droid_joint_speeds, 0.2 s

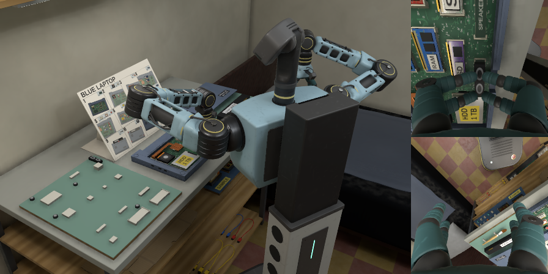R joints 111 85 -80 136 115 -110 -24, 300 -292 1043, 0 0 -100, 20 98 0, 112, tips 19 -66 131, 19 66 131, -19 66 131, -19 -66 131. L joints 102 31 -112 111 94 -72 108, 405 79 853, -1 0 -100, -86 -50 0, 6, tips 19 11 108, 19 -11 109, -19 -11 109, -19 11 108. Torso joints 637. Base. Camera -769 718 1740, 74 -41 -53, -48 -88 0

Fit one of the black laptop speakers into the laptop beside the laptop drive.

[0.00, 0.00, 0.00, 0.00, 0.00, 0.00, 0.00, 0.00, 0.000, 0.000, 0.000, 0.000, 0.000, 0.000, 0.000, 0.000, 0.000, 0.000, 0.000, 0.000, 0.00, 0.02, -0.01, 0.02, -0.01, 0.00, 0.00, 1.00, 0.000, 0.000, 0.000, 0.000, 0.000, 0.000, 0.000, 0.000, 0.000, 0.000, 0.000, 0.000, 0.000, 0.000, 0.000, 0.00]
